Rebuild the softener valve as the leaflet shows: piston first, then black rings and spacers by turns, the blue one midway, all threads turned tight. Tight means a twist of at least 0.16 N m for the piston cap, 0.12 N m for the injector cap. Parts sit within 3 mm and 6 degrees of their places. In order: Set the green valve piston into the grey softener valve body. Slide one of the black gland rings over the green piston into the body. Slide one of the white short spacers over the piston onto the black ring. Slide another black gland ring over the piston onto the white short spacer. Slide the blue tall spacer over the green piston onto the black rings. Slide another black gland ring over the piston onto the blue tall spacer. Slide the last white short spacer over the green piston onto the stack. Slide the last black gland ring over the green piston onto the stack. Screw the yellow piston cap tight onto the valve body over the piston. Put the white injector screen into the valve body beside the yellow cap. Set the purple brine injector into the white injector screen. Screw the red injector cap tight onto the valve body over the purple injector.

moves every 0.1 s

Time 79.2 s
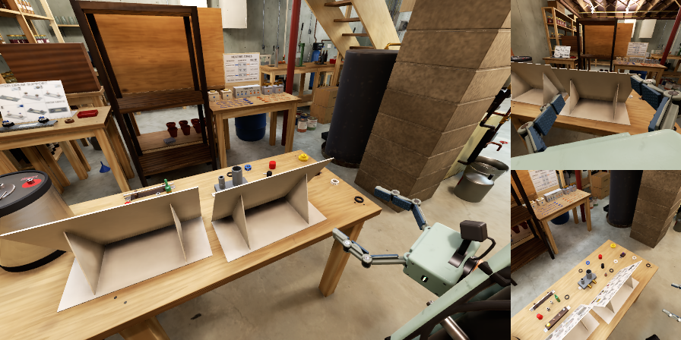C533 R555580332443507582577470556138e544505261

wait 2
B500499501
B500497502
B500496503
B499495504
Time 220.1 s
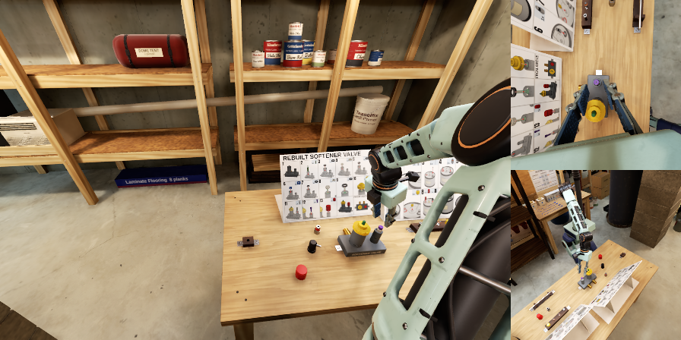C533 R608629373534593513539499408037e563517292

R458479483495492506504
R453491482495492506500
R451499481495492506503
R450502481495492506500
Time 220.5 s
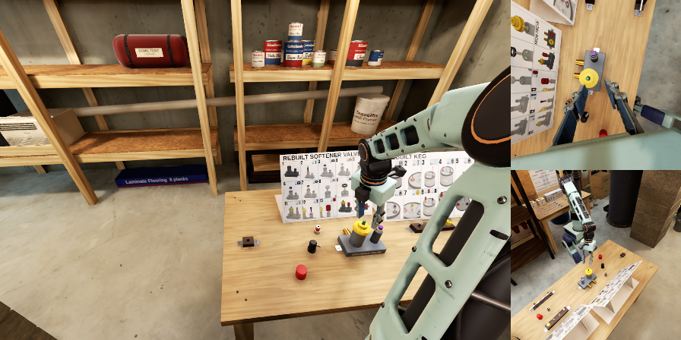C533 R588623366525596511550496414043e555511284

R450502481495493506504
R452504481495493506500
R452507481495492506504
R454514482496492506500e494498495
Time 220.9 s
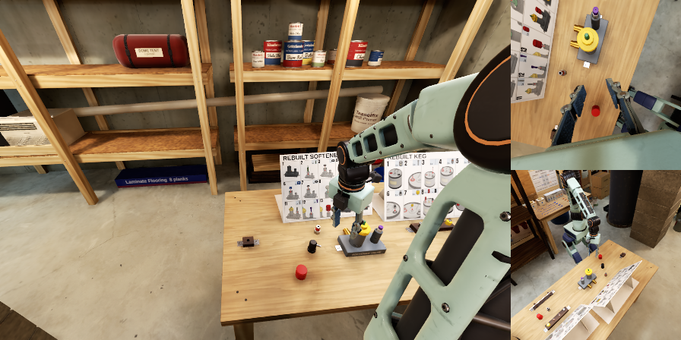C533 R567625357517598507560495420051e547508279

R458523483496492506503e502501502
R462531485496492507500
R465536487497492507504
R467538487497492506500
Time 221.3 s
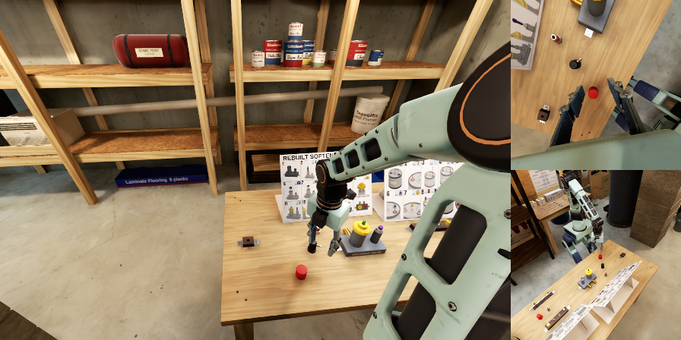C533 R550638350508600503570497429058e550510282

R469536487497492506500
R475529490498494505500
R484519494499496504500
R492510496
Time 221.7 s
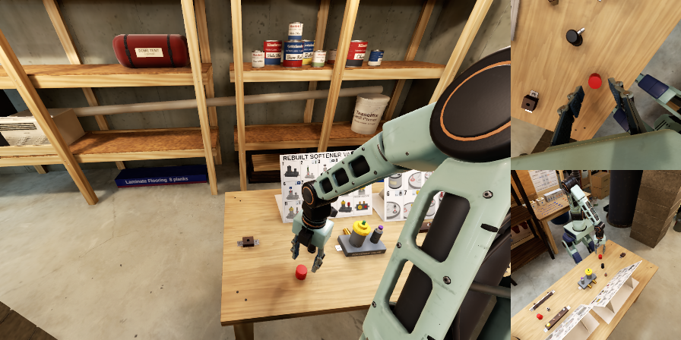C533 R539650346501600500577500436058e554514291

hold
hold
hold
R500508500500500500494
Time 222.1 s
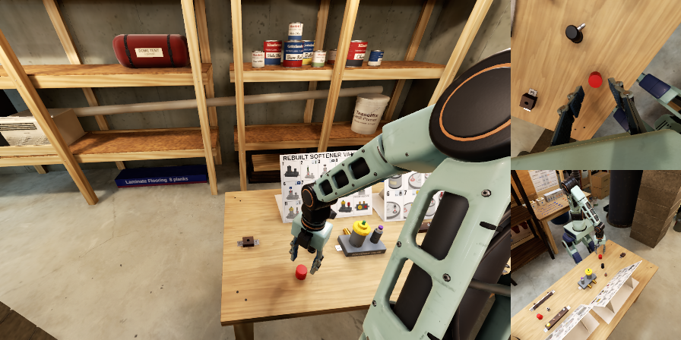C533 R538651346500600500577500436058e555514291

R499517500500500500491
R499523500
R500523500
R500517500
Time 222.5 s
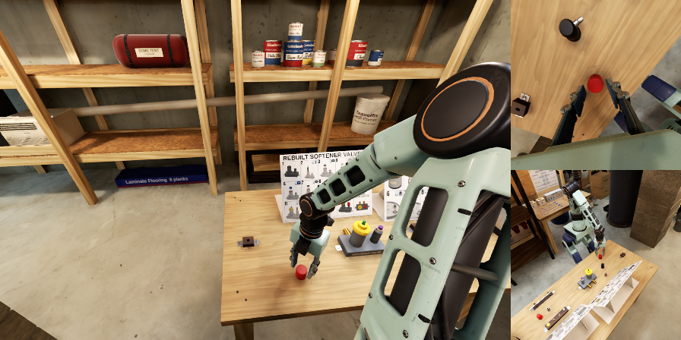C533 R538660346500600500577500436049e557518299

R500509500
R500504500
R500501500
hold
